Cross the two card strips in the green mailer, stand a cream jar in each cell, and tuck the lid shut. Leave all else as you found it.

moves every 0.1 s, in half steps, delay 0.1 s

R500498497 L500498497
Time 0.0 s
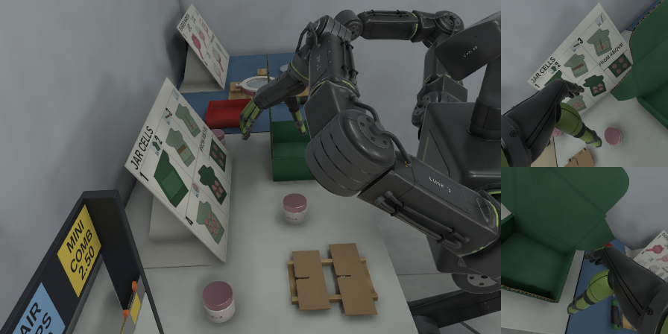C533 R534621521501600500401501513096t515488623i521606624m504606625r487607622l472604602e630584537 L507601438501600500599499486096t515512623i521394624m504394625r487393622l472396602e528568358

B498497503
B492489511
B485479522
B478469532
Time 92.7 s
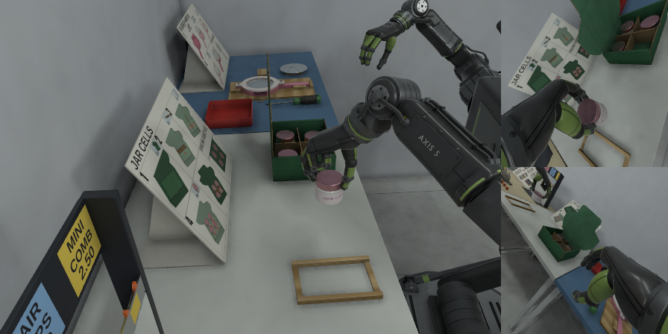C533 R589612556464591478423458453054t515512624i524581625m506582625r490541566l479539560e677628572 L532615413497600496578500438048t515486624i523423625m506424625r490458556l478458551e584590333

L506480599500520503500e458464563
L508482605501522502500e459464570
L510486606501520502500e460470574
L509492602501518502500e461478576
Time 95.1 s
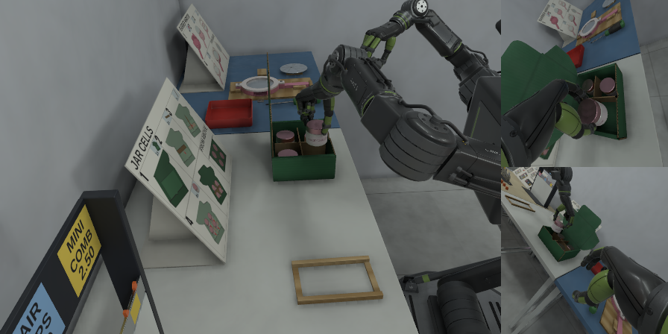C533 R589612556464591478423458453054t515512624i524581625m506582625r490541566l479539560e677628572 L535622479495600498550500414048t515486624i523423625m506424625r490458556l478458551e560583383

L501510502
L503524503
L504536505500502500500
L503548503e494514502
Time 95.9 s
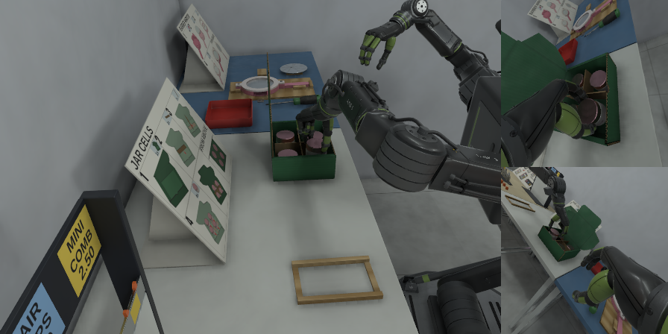C533 R589612556464591478423458453054t515512624i524581625m506582625r490541566l479539560e677628572 L536638481495600497550500413048t515486624i523423625m506424625r490458556l478458551e558588384

L502528499
L502518499
L500510497
L500502497
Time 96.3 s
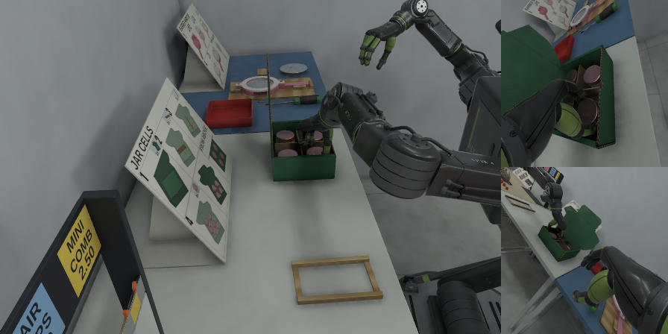C533 R589612556464591478423458453054t515512624i524581625m506582625r490541566l479539560e677628572 L536644481495600498550500413048t515486624i523423625m506424625r490458556l478458551e557592384

hold
hold
Rt499491500i497509500m498508500
Rt497487501i497504501m498514501
Rt497488501i498514499m499514501
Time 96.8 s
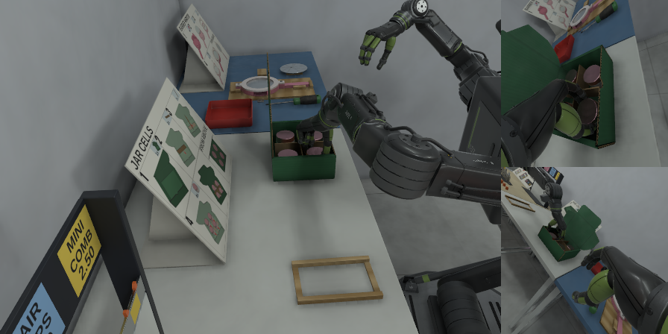C533 R589612556464591478423458453062t514508625i522585625m505585626r490541566l479539560e677628572 L536644481495600497550500413048t515486624i523422625m506424625r490458556l478458551e557592384

Rt498488499i501514498m500514499 Lt502487498i500505499r500499500
Rt498488498i502514498m500515499
Ri502514497m500515498
Ri501514496m500514497
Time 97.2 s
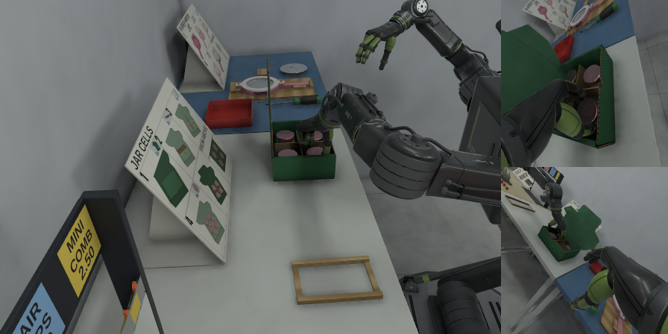C533 R589612556464591478423458453096t511492624i522601624m504605626r490541566l479539560e677628572 L536644481495600497550500413048t515486624i524422625m506424625r490457556l478458551e557592384

Ri501514495m500514496
Rt500499500i501513494m500514495
Ri501513493m500512495
Ri501513492m500509496
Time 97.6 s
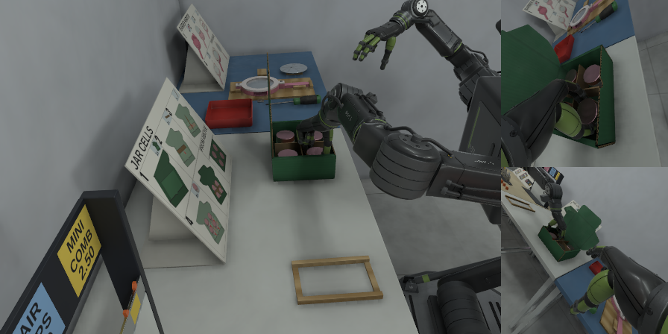C533 R589612556464591478423458453096t511488623i524618618m504622621r490541566l479539560e677628572 L536644481495600497550500413048t515486624i524422625m506424625r490457556l478458551e557592384

Ri501512492m500506498
R497496497i501512491m500504499 L500502497t501491499i500504500m499505499
R488490489499502498500i501509492m500504499 Lt500497500i500501500m500502500
R475482479495504497500m500504499 Lt500501500i500499500m500499500
